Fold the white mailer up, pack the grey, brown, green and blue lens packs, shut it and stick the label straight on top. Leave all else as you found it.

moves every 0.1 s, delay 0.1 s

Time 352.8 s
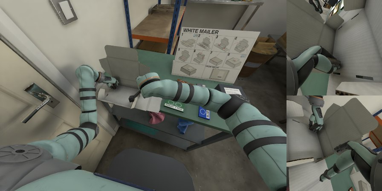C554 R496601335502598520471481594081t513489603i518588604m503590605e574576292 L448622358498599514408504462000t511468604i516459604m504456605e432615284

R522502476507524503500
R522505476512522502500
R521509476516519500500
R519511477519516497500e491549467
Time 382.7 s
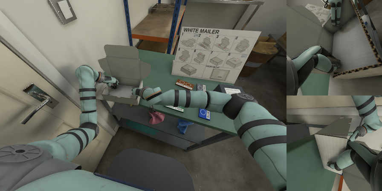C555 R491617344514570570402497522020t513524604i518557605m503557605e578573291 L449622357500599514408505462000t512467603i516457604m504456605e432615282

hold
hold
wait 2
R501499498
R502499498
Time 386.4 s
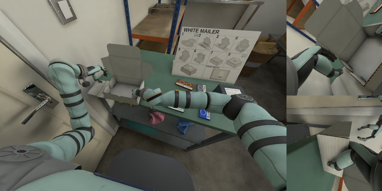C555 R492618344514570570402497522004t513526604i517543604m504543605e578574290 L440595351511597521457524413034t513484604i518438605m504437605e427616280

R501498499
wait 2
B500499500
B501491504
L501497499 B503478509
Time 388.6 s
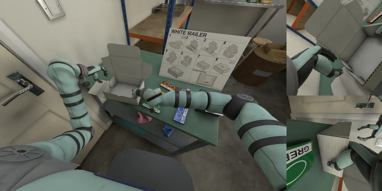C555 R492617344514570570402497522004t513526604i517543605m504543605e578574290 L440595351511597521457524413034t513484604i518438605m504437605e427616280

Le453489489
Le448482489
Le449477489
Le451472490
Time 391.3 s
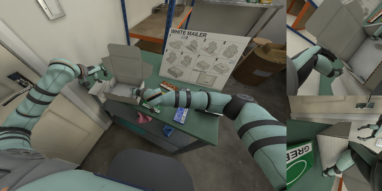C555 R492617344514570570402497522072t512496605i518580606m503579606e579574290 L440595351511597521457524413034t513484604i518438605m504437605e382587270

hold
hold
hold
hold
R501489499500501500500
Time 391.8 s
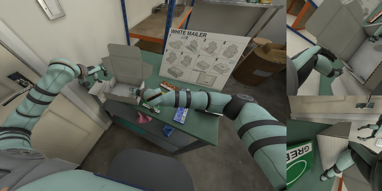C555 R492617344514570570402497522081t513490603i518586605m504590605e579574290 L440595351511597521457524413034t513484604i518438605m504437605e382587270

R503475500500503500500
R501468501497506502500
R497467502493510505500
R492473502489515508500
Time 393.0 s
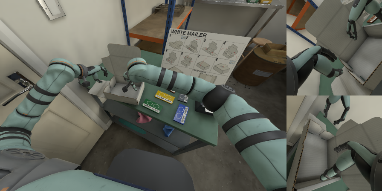C555 R478602346504599510441494581081t513489603i518586605m504590605e560567295 L441595351511597521457524413034t513484604i518438605m504437605e382587270

R497528500496506505500
R500531499
R501531498
R501525498
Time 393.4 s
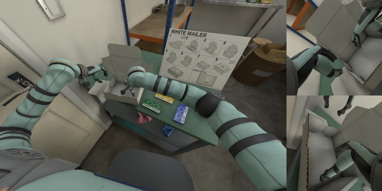C555 R476616346498600503449497586081t513489603i518586605m504590605e556574293 L441595351511597521457524413034t513484604i518438605m504437605e382587270

R501517499
R501513499
R501511499
R501508498
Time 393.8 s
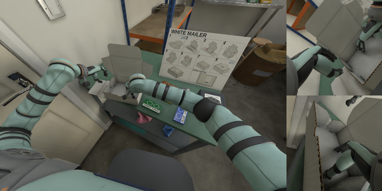C555 R476623346498600503449496586081t513489603i518586605m503590605e556579291 L441595351511597521457524413034t513484604i518438605m504437605e382587270

Rm500500501
Ri500504498
Ri501505498
R502508499m501499501
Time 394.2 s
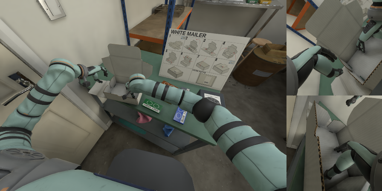C555 R476623347498600503449497586081t512489603i517586605m503590605e555579291 L440595352511597521457524413034t513484604i518438605m504437605e382587271

hold
Rt501501500i500503499
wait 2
Rt502502501m501499502
hold
Rm501498502
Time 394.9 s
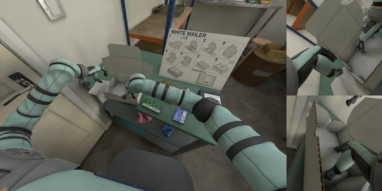C555 R476623347498600503449496586081t512489603i518589604m503590605e555579291 L440595352511597522457524413034t513484604i518438605m504437605e382587271

R501509499
Rt502502500 L494503498502497500500
L477511495506489499500
L463517491510483498500
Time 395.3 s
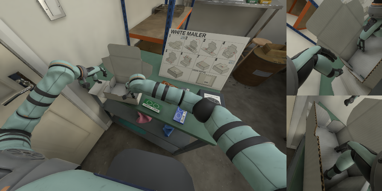C555 R476623347498600504449496586081t513488603i518589604m504590606e555579291 L438596351510596525461527412034t513484604i518438605m504437605e381588270

Rt502504501m501499501 L458520490511482498500
Rt502504501 L458521490511481498500
Rt502505501m501498500 L458521490512481499500
Rt502506501 L459521490512481499500
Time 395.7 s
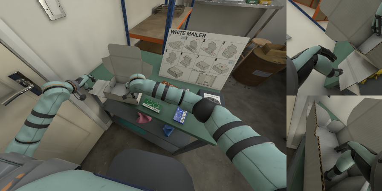C554 R476623347498600504449496586081t513489602i518589604m503590606e555579292 L419605348505591542487542410034t513484604i518438605m504437605e384600249

Rt502507501 L461522491511481499500
Rt502506501m501497501 L468524494511482500500
L482528499511485501500
Rt502505501 L494531503510489502500
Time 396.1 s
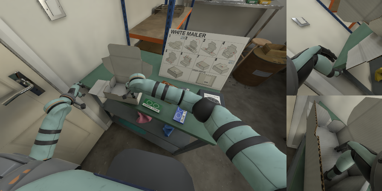C554 R476623347499600503449497586081t513490602i518589604m503591605e555579292 L403615345492582557511557419034t513484604i518437605m504437605e398612233

Rm501496502 L501531505509490502500
Rm501495502 L504525507507492501500
L506513512503495501500
L506503516501497501500
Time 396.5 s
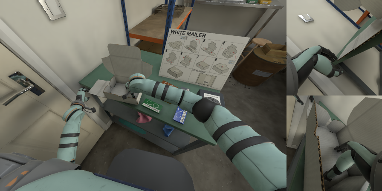C554 R476623347499600503449497586081t513489602i518589604m503591605e554579292 L403627348483575564520567428034t513484604i518437605m504437605e418622230

Rt502505501 L506500517500497500500
Rm501495501 L505495515499498499500e502502517
L502484509496499497500e486497514
Rm501494502 L500475504494500494500e480495514
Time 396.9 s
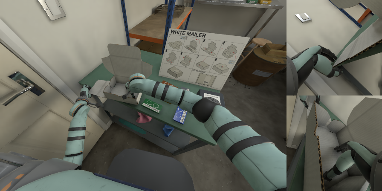C555 R476623347498600503448497586081t513489602i518589604m504591605e554579292 L405626354481575563523566428034t513484604i518437605m504437605e423625238

L501473501492501493500
L503473501488503492500
Rm501494502 L505474502483505489500
L508475503480507487500
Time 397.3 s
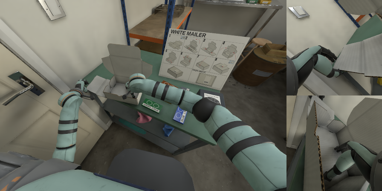C555 R476623347498600503449496586081t513489602i518589604m504591605e555579292 L406615354493586551528551418035t513485604i518437605m504437605e414622246

Rm501493501 L510475503480508487500t500498501
L511477503482511488500
L514481502485516489500
L518483501488520489500t501495500
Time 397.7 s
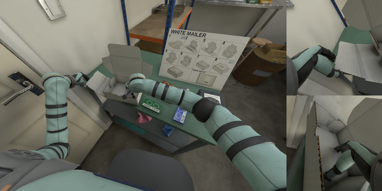C555 R476623347499600503449497586081t513489602i518589604m503591605e555579292 L412605354515596525520521404038t512487605i518437605m504437605e406615262

Rm501493502 L519484501490521488500
Rt501506501 L519486501492522490500t502494499
Rm502492502 L519489500495524496500t502494499e492485517
L520492499499525500500t502494499
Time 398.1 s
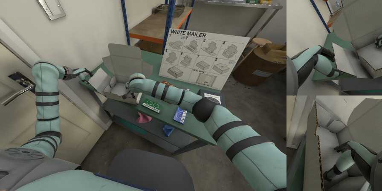C555 R476623347499600503449497586081t513489602i518589604m503591605e555579292 L421600354533594503489507401035t512485605i518437605m504437605e398606271

L520494499502525502500
Rm502491502 L518495498506523503500t500501500
L516497498511521503500t500503500e511506505
L515498498515519504500e517512502
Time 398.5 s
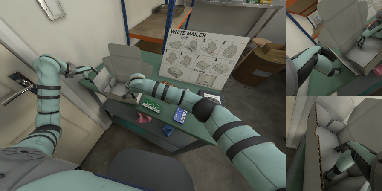C555 R476623347499600503449497586081t514489602i518589604m503591605e555579291 L428598353529596498454512412032t513481604i517437605m504437605e397603277

Rt500506501 L515498498517518505500e517513501
Rm502490502 L514499499517518504500e516512500
L512500500516518504500e515510501
L511501501516519505500i501500500e515508502
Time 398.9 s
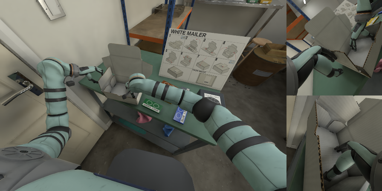C555 R476623347499600503449497586081t513489602i518589604m503591605e555579292 L434597353524596516431528434034t513484604i517437605m504437605e405608277

L511502503517519505500
Rm502489502 L511502504517518504500
L510503503517518504500
Rt499506501 L510504504517519505500
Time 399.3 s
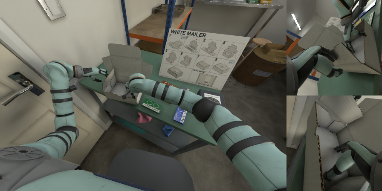C555 R476623347499600503449497586081t513489602i518589604m503591605e555579292 L439598354524591534413536465033t513484604i518440605m504437605e411611278

L510506505517518505500e514503506
Rm503488502 L509508506517518505500i500496501e515503506
L508509507516518505500i500495501e512501507
L508510507516518505500i500494501
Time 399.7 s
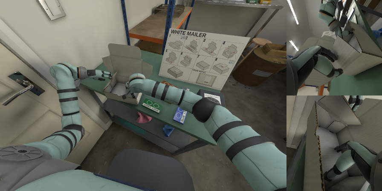C555 R476623347499600503449497586081t513489602i518589604m503590605e555579292 L443601357530581550406534501033t513484604i518440605m504437605e417613280

L507511507515516505500
L506512508513514504500i500495501
L506513508512513504500i500496500
Rm502488502 L506511506510511503500
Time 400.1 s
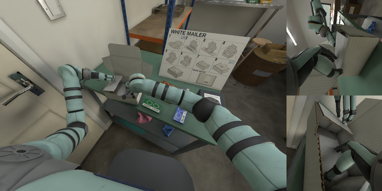C555 R476623347498600503449497586081t513489602i518589604m504590605e554579292 L446605361538571559408524531035t513484604i517435606m504437605e420612283

L503506503505505502500i501499500
Li501501500
Li501502500
Rm501488502 Li501503500
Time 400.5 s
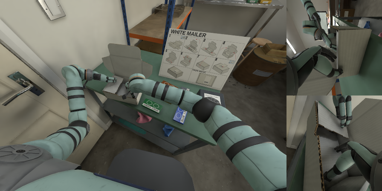C555 R476623347498600503449496586081t513489602i518589604m504590605e554579292 L447608362541568561410520539036t513484604i518434606m504437605e422612284

hold
Rt498506501 Li500501500
Lt500495499i500504499m500502499
Lt500490499i500507499m500504499
